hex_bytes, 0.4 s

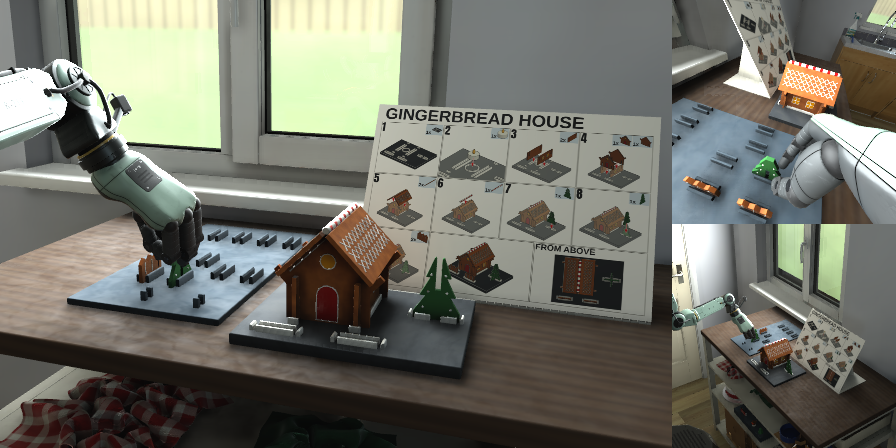R -230 289 885, -4 92 40, 93 18 -32, 5, tips 19 39 148, 21 74 150, 8 52 89, -13 48 79. Base. Camera 351, 1 26 97, 100 -2 0

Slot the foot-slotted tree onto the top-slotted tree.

7FF81587F800800800F39800800800800800800800800800800800800800800800
